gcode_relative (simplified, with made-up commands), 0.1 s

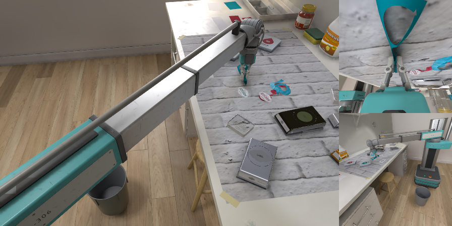R 662 -749 821, -31 6 -95, -18 -98 0, 3. Camera -92 -349 1447, 69 -8 -72, -13 -99 -2

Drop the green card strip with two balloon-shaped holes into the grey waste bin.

G91 G1 X-0.4 Y0.5 Z10.6 A0.0 B0.0 C0.0 S0.0
